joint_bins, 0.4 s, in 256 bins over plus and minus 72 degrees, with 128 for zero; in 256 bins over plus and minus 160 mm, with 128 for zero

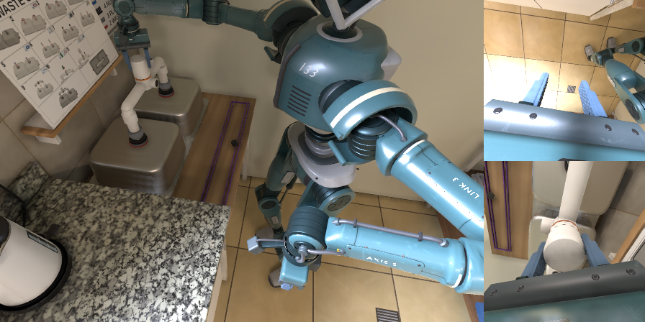R joints 79 58 -66 73 81 -102 -79, 520 -438 372, 1 1 -100, 100 2 1, 57. L joints 68 104 -80 140 85 -78 5, 246 376 300, 0 -1 -100, -52 -85 0, 53. Torso joints 492. Base. Camera 416 544 927, -19 -62 -77, -96 27 2

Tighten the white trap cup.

124 127 134 128 125 127 213 108 128 128 128 128 128 128 128 124 128 128 128 128
